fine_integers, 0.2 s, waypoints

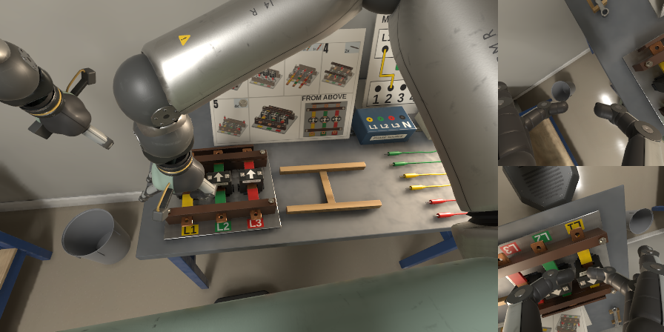R 391 89 110, 10 8 -99, 27 96 10, 16, tips 0 -18 129, 23 88 140, 0 15 131, -23 87 140. L 539 280 172, 34 3 -94, -60 -77 -24, 35, tips 0 27 129, 23 -103 129, 0 -25 130, -23 -101 131. Base. Head -9 56. Camera 125 -6 591, 55 -9 -83, -16 -99 0
39105,8895,10957,4247,30206,1352,1566,0,-1811,12919,2303,8769,14042,0,1525,13126,-2303,8725,14043,53905,28003,17208,-27800,10040,-4770,3451,0,2699,12893,2303,-10256,12928,0,-2522,13020,-2303,-10091,13075,0,0,0,-1558,9759

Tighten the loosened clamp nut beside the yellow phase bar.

40689,2270,12002,4232,29262,2321,3386,0,-2811,12919,2303,9869,13242,0,2525,13026,-2303,10025,13143,53951,27814,17212,-27786,10037,-4752,3467,0,2687,12899,2303,-10182,13022,0,-2603,13001,-2303,-10319,12852,-2,1,0,-1540,9757
